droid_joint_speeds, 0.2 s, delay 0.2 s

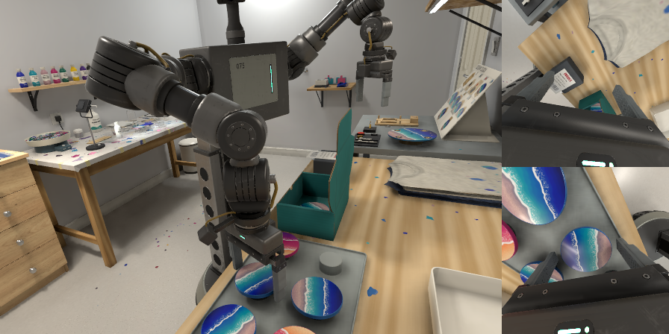R joints 102 46 -128 89 -61 9 -136, 540 -423 42, 0 0 -100, -100 4 0, 110. L joints 138 28 -126 123 -59 30 -116, 440 220 270, 0 0 -100, 91 -43 0, 110. Torso joints 723. Base. Camera 879 -711 449, -70 61 -37, 68 73 -8

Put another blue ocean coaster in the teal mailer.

[0.00, 0.00, 0.00, 0.00, 0.00, 0.00, 0.00, 0.27, 0.00, 0.00, 0.00, 0.00, 0.00, 0.00, 0.00, 0.00, 0.000, 0.000, 0.000, 0.00]
